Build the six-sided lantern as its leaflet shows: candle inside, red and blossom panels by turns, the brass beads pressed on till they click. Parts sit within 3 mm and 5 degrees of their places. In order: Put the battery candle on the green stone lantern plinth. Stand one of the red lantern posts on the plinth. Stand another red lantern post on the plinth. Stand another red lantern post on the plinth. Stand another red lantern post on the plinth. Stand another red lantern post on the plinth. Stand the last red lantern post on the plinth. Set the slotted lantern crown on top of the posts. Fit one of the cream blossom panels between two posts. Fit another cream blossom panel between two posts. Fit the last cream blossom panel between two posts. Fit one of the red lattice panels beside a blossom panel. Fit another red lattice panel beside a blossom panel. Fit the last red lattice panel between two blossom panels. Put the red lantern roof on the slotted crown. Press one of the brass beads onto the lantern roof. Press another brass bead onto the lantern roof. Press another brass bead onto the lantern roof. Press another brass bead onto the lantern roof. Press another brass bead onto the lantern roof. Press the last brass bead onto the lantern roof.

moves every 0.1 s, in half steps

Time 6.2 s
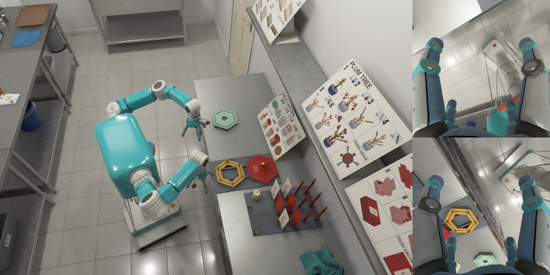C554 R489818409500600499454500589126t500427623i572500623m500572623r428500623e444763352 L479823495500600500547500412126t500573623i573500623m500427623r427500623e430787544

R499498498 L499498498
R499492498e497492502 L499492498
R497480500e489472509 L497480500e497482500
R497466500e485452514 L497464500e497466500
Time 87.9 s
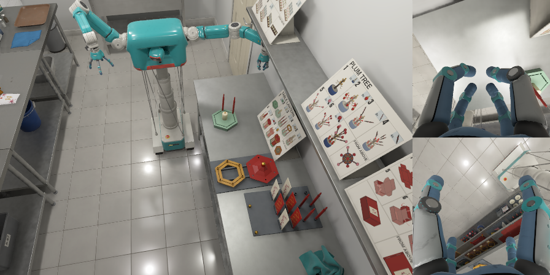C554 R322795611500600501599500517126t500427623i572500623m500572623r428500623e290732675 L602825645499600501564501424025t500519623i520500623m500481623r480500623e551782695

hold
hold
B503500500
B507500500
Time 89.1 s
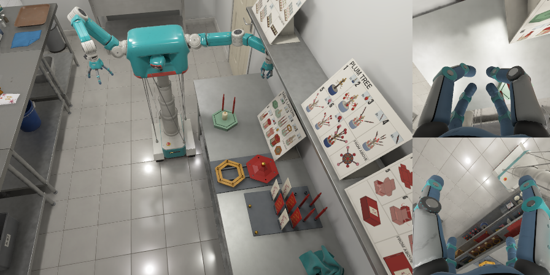C554 R326795586500600500599500517126t500427623i572500623m500572623r428500623e294732652 L606825620500600501564501423025t500519623i520500623m500481623r480500623e555782672

B548500499
L500500497 B551500498
B554500498
B557500498
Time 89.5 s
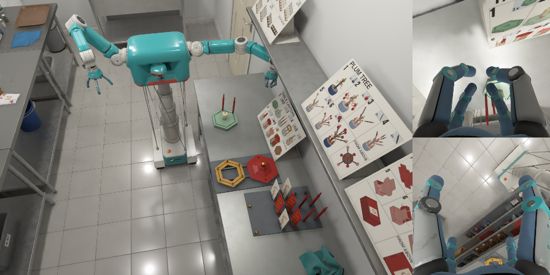C554 R329795566500600501599500517126t500427623i572500623m500572623r428500623e298732630 L610826599499600501564501423025t500519623i520500623m500481623r480500623e559782650

B561500499
B564499499
B566499499
B569499500
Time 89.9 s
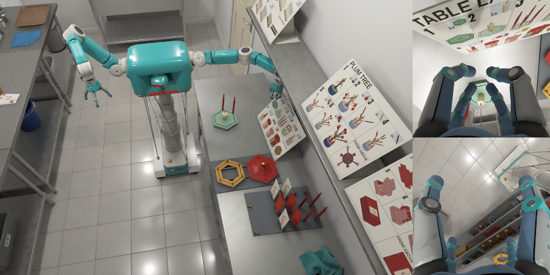C554 R334795535500600501599500516126t500427623i572500623m500572623r428500623e303732603 L615826566500600501564501423025t500519623i520500623m500481623r480500623e564782621

B569500501
B571500501
B573500501
B572500501
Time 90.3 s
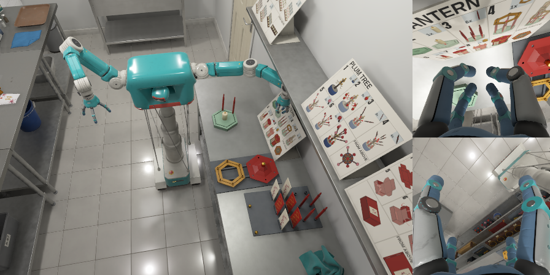C554 R339795504500600501599500516126t500427623i572500623m500572623r428500623e308732572 L620826535500600501564501423025t500519623i520500623m500481623r480500623e569782589

B573500500
B574500500
B573500499
B573500499
